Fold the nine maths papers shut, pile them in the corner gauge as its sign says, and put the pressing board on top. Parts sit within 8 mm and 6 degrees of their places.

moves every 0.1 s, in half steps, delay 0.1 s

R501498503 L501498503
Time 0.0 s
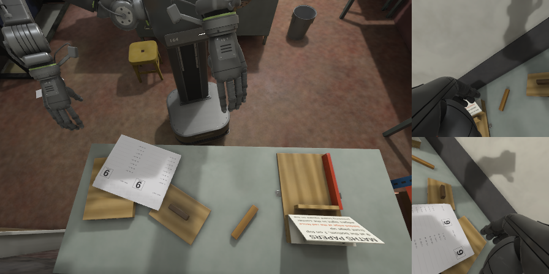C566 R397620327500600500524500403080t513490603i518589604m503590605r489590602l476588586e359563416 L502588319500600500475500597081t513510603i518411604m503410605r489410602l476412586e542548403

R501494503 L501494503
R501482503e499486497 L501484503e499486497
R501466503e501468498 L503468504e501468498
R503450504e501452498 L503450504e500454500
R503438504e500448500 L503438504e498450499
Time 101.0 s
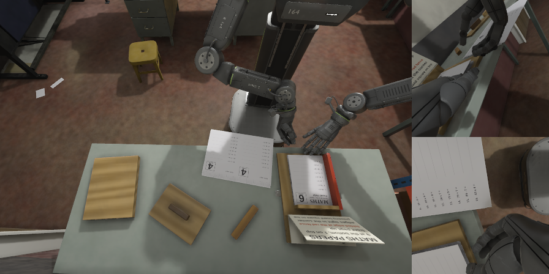C566 R573676323541531414486595528015t513525604i517553605m504553605r489553602l477555591e496633388 L603692331489599490572515568026t547413563i522379581m503371586r485378582l467397571e676598348

L499490515
L500490518
hold
hold
hold
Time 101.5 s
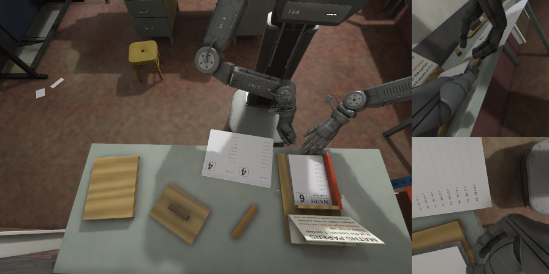C566 R573676323541531414486595528015t513525604i517553605m504553605r489553602l477555591e496633388 L603691333489599490572515568026t547413563i522379581m503371586r485378582l467397571e677597349

hold
hold
R475500524493506496500 L506484496501512498500
R447502545488512492500e454508562 L511468492501520498500
R417502564483516489500e430504593 L497448501496512505500
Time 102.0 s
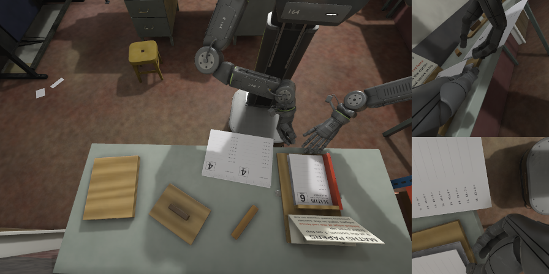C566 R571677325540529413487596526015t513525604i517553605m504553605r489553602l477555591e492634393 L603690332489599490574515565026t547413563i522379581m503371586r485378582l467397571e678594348

R401502570481518489500e421494606 L473438518489498513500
R391502569480518490500 L443452535485492517500
R386502565482516491500 L418476545485494517500e475552497
R381504558484514492500 L402498550485496517500e455580496
R377504551487512494500 L397508552487498518500
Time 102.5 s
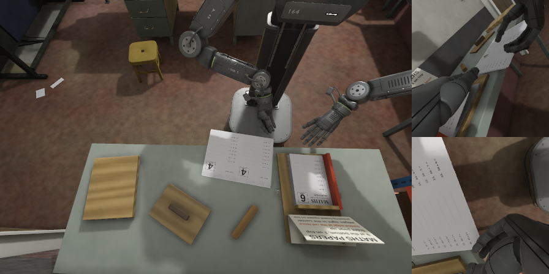C566 R549677339530515406498599515015t513525604i517553605m504553605r489553602l477555591e475629415 L594681337480596482573527563026t547413563i522379581m503371586r485378582l467397571e676599349

R375504546491508496500 L397514552484500519500
R374502539 L397520552483500521500
R381504529 L396528549481500522500
R390508520 L397534548480500523500
R410508512 L401544543478500527500
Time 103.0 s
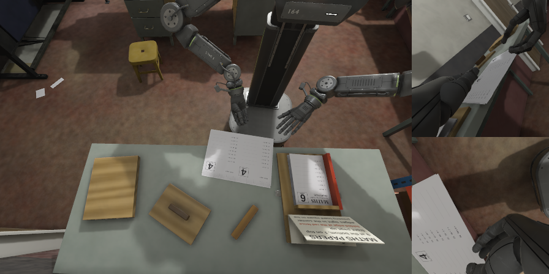C566 R522678347526509404501600510015t513525604i517553605m504553605r489553602l477555591e462612429 L570685347467590471567544559026t547413563i522379581m503371586r485378582l467397571e659620350

R428508507 L409554536474500530500e409588545
R449506504 L423564525473500532500e416584557
R466504501 L439572515473500532500e428582570
R482500500 L462580506476500526500e438572572
L479584498481500522500e444560573
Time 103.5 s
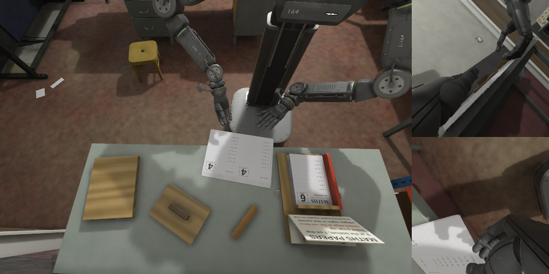C566 R508679348526509404501600510015t513525604i517553605m504553605r489553602l477555591e460606432 L552697352449573455554568549026t547413563i522379581m503371586r485378582l467397571e642638363

L491574496486502515500e452548566
L498560495490502511500e463536558
L501536498e477522538
L503516499e489510517
hold
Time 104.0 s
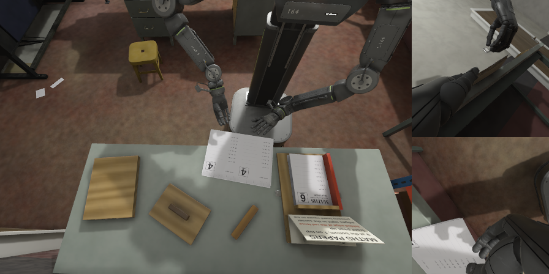C566 R507679348526509404501600510015t513525604i517553605m504553605r489553602l477555591e460606432 L549710351441563449548577542026t547413563i522379581m503371586r485378582l467397571e635645374

hold
hold
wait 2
R504498502 L504500500
hold
hold
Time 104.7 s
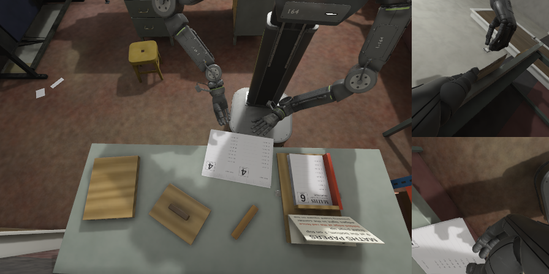C566 R508679348526509404501600510015t513525604i517553605m504553605r489553602l477555591e460606432 L549711351442564449548577542026t547413563i522379581m503371586r485378582l467397571e635645374

hold
L500498491
L497498483
R503498499 L496498480
L496498485
L500494491
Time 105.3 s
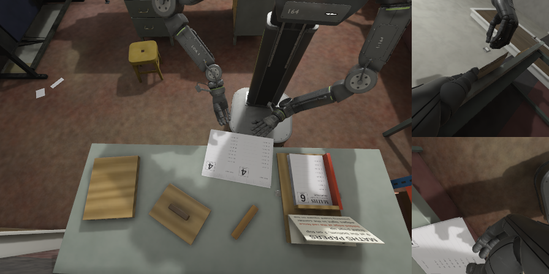C566 R508679348526509404501600510015t513525604i517553605m504553605r489553602l477555591e460606432 L549711349442564449548577542026t547413563i522379581m503371586r485378582l467397571e634645373

R503500499 L500490496
L503486499
L502484501
R501498498 L502478501
L500470500
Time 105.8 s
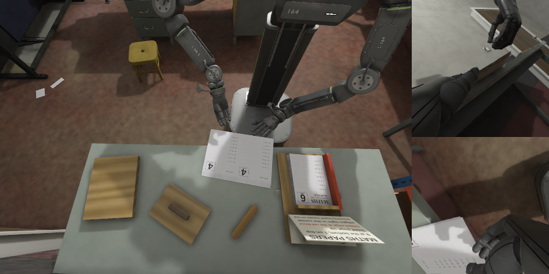C566 R508679348526509404501600510015t513525604i517553605m504553605r489553602l477555591e460607431 L549708348442564449548577542026t547413563i522379581m503371586r485378582l467397571e636644371

L499462497
R501498498 L501458494
R500498491 L501460494499500502500e517486479
R499498479 L502468496
R495498464 L501478498
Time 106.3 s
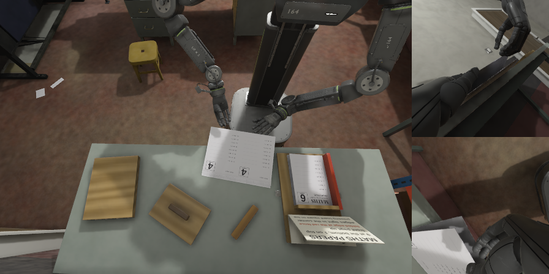C566 R508679346526509404501600510015t513525604i517553605m504553605r489553602l477555591e460607430 L549701347442563449548577542026t547413563i522379581m503371586r485378582l467397571e641641367

R492498452 L501488498
R492498456
R497498470
R498498486
hold
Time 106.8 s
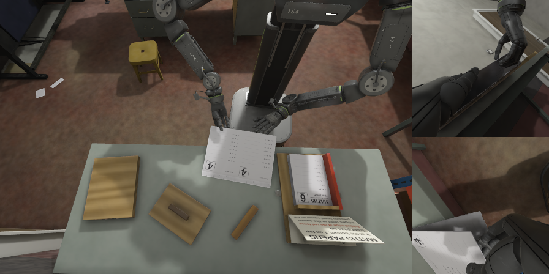C566 R506679338526509404501600510015t513525604i517553605m504553605r489553602l477555591e461608426 L548698346442563449547577542026t547413563i522379581m503371586r485378582l467397571e642641367

hold
Rt500503500i500497500m500497500r500498500l500498500
Rt500505500i500495500m500495500r500495500l500496500
Ri500495500m500495500l500496500
Rt500505500i500495500m500495500r500495500l500496500
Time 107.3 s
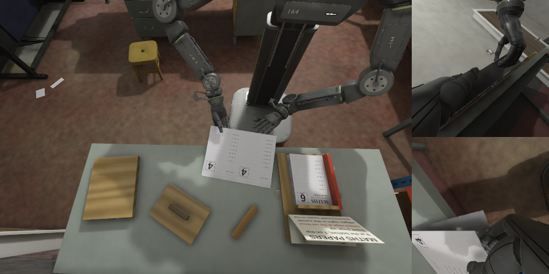C566 R506679338526509404501600510007t513529604i517549605m504549605r489550602l477551591e461608426 L548699346441563449547578542026t547413563i522379581m503371586r485378582l467397571e642641367

Rt500504500i500495500m500495500r500495500l500496500
Rt500504500i500494500m500495500r500495500l500496500
Rt500505500m500496500r500495500l500496500
R502496501t500502499i500498499m500499499r500494500l500493500
R502492501498500499500t501507497i500497498m500499498 L502500501
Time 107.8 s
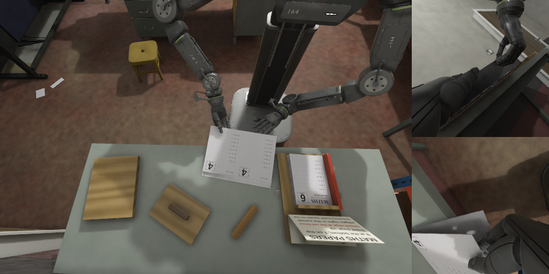C566 R506679338526509404501600510000t513533605i518544606m504544606r489542602l476545592e461608426 L548698346441563449547578542026t547413563i522379581m503371586r485378582l467397571e642641367

R502484501495500502500t501511495i500495497m500498498 L502504501
R503474504490500502500t501514495i500496498m500498499r501498499 L503508504
R504456506487500505500t501515495i499496498m500497499r501498499l500498500 L505518513
R505442509486500506500t501514495i499496498 L505530522
R504442511488500507500 L505542522
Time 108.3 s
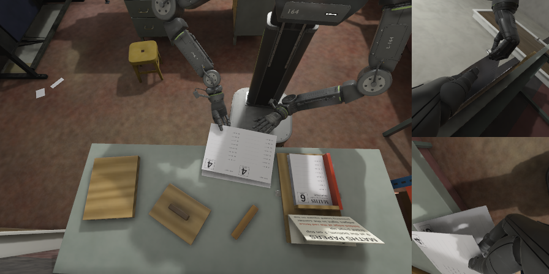C566 R506672338526503403499600503000t513533605i517542605m504542604r489540602l476540592e460606428 L549702348441563449547578542026t547413563i522379581m503371586r485378582l467397571e640642369

R504450511489500508500t501513495 L503546517
R504466506 L503544508
R503478504 L501536503
R504488502 L502524501
L502510501
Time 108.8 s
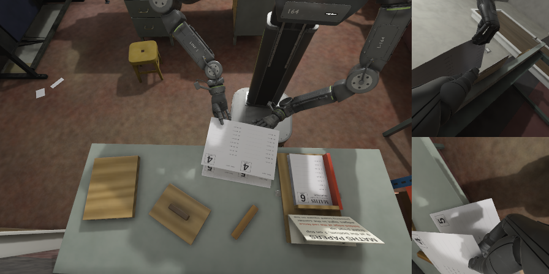C566 R506665339526500403495600499000t513533605i517542605m504542604r489540602l477540591e458602430 L549710349441563449547578542026t547413563i522379581m503371586r485378582l467397571e635645374

hold
hold
R479498498499508502500
R452496494499516502500
R420496490500528500500
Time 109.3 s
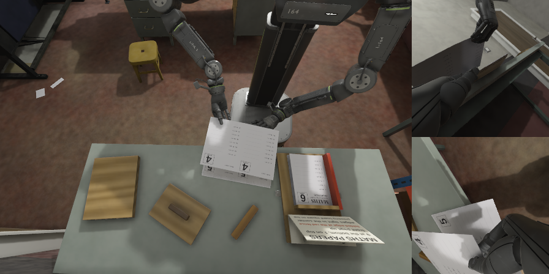C566 R503665339522500402495600499000t513533605i517542605m504542604r489540602l477540591e458601430 L549711349441563449547578542026t547413563i522379581m503371586r485378582l467397571e635645374

R401496488500534500500
R391496487500538500500
R385494484500540500500
R384496483500542500500
R384496483500542500500
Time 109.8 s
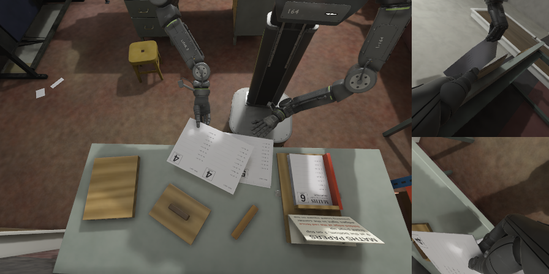C566 R478664335495500400495600500000t513533605i517542605m504542604r489540602l477539591e457597432 L549711349441563449547578542026t547413563i522379581m503371586r485378582l467397571e635645374

R384498483500542500500
R383498485500542500500
R385500484500544500500
R387502485500544500500
R388506483500544500500
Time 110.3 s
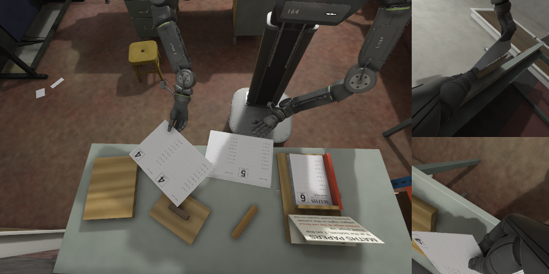C566 R451664332463500407495600502000t513533605i517542605m504542604r489540602l477539591e457598430 L549711349441563449547578542026t547413563i522379581m503371586r485378582l467397571e635645374

R388508483499544502500
R388514483500542500500
R390520484500540500500
R405532485504530497500
R425542486506518496500
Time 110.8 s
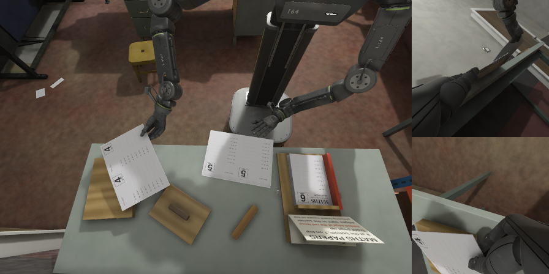C566 R426668328438500422496600503000t513533605i517542605m504542604r489540602l477539591e460605422 L549711349442563449547578542026t547413563i522379581m503371586r485378582l467397571e635645374

R452546488510508494500
R475544492512504488500t500510497i500498499m500499500r500499499
R493534496517502479500t500503499i500499500r500499500
R498522499519502471500t500499500i500501500m500501500r500501500l500501500
R500514500522502468500t500499500m500502500r500502500l500502500
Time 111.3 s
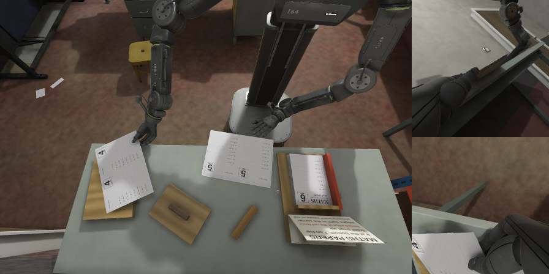C566 R419678327435515425508599513000t513531605i517542606m503542604r489540602l477540591e462608415 L549711349442563449547578542026t547413563i522379581m503371586r485378582l467397571e635645374

R500510500526500470500t500499500i500502501m500503500r500503500l500503500
R503512499528500474500t500498500i500504501m500503500r500503500l500503500
R503514499527500476500t500495499i500509501m500506500r500507500l499507500
R505512498525500476500t500493499i500514499m500507500r500508500l499512501
R504508500521500479500i500516500m500506501r500507500l500508500
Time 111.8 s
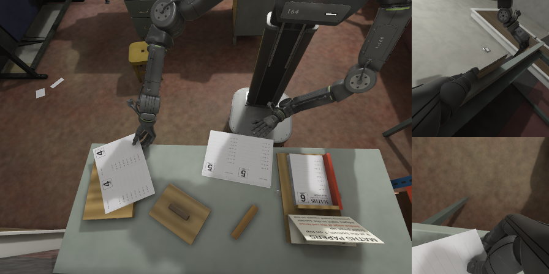C566 R418682327441542431527591532010t513526604i517548607m503549604r489548602l476548592e463606408 L549711349441563449547578542026t547413563i522379581m503371586r485378582l467397571e635645374

R512502503515500487500t500498500i500507498m500504501r500505500l500506500
R521500508t500502500i501500499l501503500
R536498513
R548494521
R557482525494500504500l500501500
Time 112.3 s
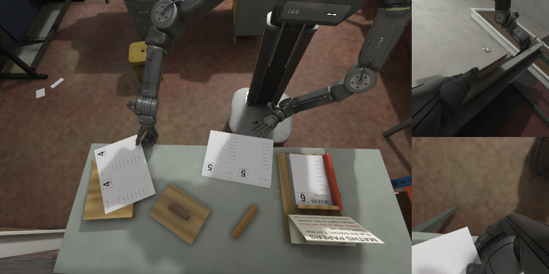C566 R424683328443550434532587538015t513525604i518553605m503552605r489553602l477554592e462605408 L549711349441563449547578542026t547413563i522379581m503371586r485378582l467397571e635645374

R566470528489498508500
R589468528484492510500
R610474529481484511500
R618482527483472507500
R614488522487462505500
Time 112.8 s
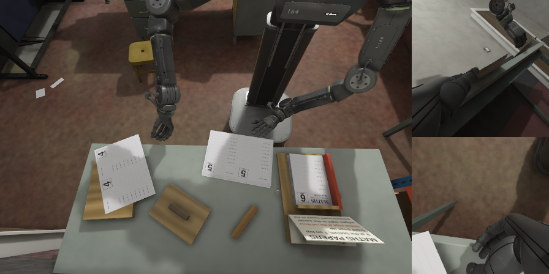C566 R443677334446539425523592531014t513526604i518553605m503553605r489553602l477555592e458600420 L549711349441563449547578542026t547413563i522379581m503371586r485378582l467397571e635645374

R602490519489456504500
R593492514492454503500
R585494513493452501500
R582494511494452499500
R580496510494452499500
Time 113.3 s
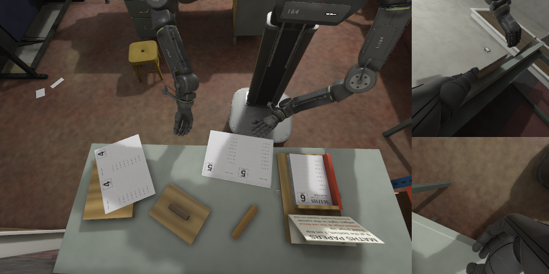C566 R464676336474533409512594531014t512526604i518553605m503553605r489553602l477555592e457597425 L549711349441563449547578542026t547413563i522379581m503371586r485378582l467397571e635645374

R578496509494454499500
R580496510494454499500
R582496511494454499500
R591498513491454500500
R599498515489456499500
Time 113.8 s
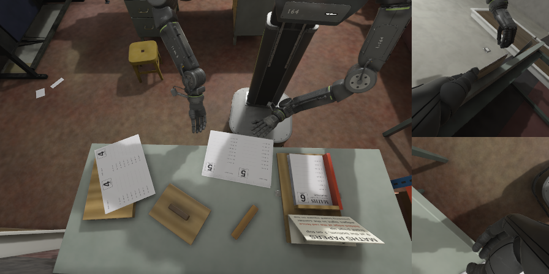C566 R483675338507528404502596528014t512526604i518553605m503553605r489553602l477555592e456596427 L549711349441563449547578542026t547413563i522379581m503371586r485378582l467397571e635645374

R609498518486464497500
R607502523482472496500
R591512533479484497500
R569522540478492494500
R546524538482498496500
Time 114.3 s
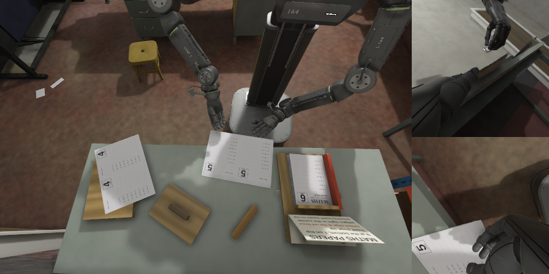C566 R504677343525515405499599516014t513526604i518553605m503553605r489553602l477555592e459603429 L549711349441563449547578542026t547413563i522379581m503371586r485378582l467397571e635645374

R529522532487500496500
R515512519492500498500
hold
hold
hold
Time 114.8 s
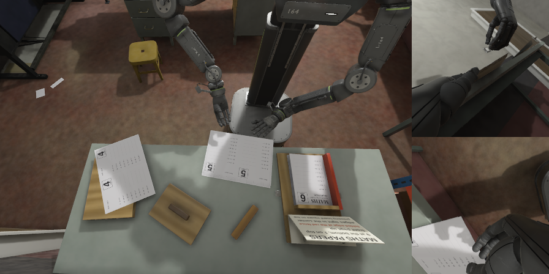C566 R508679347526509404501600509014t513526604i518553605m503553605r489553602l477555592e460607432 L549711349441563449547578542026t547413563i522379581m503371586r485378582l467397571e635645374

hold
L499500493
R502500501 L497500488
R503500499 L496500485
L497498488
R503498499 L499494493e496496489
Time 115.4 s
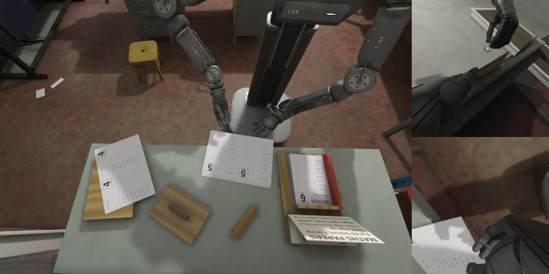C566 R508680347526509404501600510014t513526604i518553605m503553605r489553602l477555592e460608432 L548711347441563449547578542026t547413563i522379581m503371586r485378582l467397571e634645374

L500490496
R501498498 L501486498
L502484501
L503478499
L503470499
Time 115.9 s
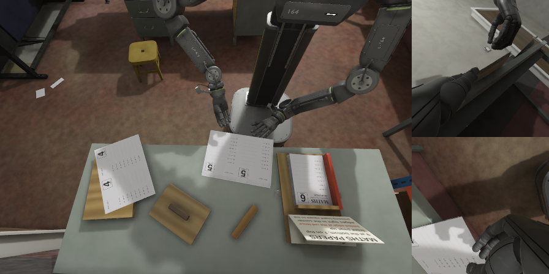C566 R508679347526509404501600510014t513526604i518553605m503553605r489553602l477555592e460608432 L548708346442563449547577542026t547413563i522379581m503371586r485378582l467397571e635644371

R503498499 L502462496
R502498496 L500456496
R499498488 L500460496
R496498480 L500468496
R495498464 L500480496
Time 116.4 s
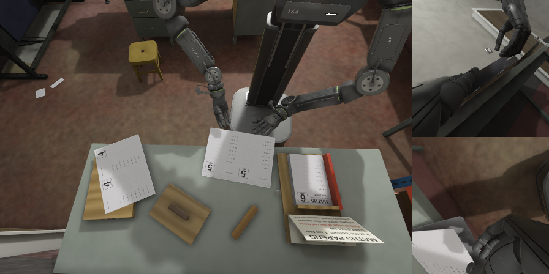C566 R507679345526509404501600510014t513526604i518553605m503553605r489553602l477555592e461608431 L548700345442563449548577542026t547413563i522379581m503371586r485378582l467397571e641642368

R492498452 L501488498e500494491
R492498456
R495498469
hold
hold
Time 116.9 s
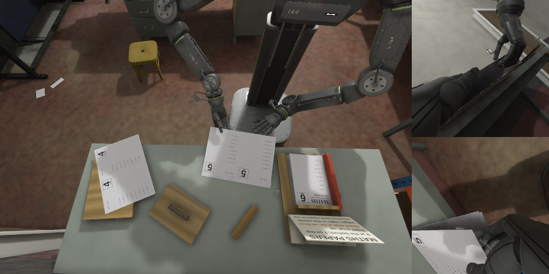C566 R506679337526509404501600509014t513526604i518553605m503553605r489553602l477555592e461610426 L548699345442563449547577542026t547413563i522379581m503371586r485378582l467397571e641641367

hold
Rt500502500i500499500m500497500r500497500l500497500
Rt500504500i500496500m500495500r500494500l500494500
Rm500495500
Rt500504500i500496500m500495500r500494500l500494500
Rt500504500i500496500m500495500r500494500l500494500
